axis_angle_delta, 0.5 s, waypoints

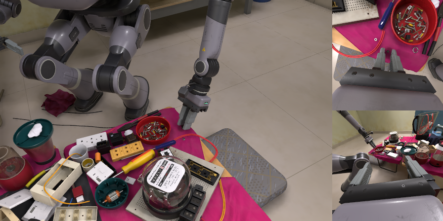R 315 -112 505, 22 95 -22, 98 -22 3, 94. L 267 493 301, 37 -24 -90, -55 -84 0, 18. Camera 886 663 948, -69 -26 -67, -31 95 -5

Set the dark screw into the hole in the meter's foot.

left position: 0.0 0.1 0.0; rotation: 0.00 0.00 1.00 0.5; gripper: 1.4
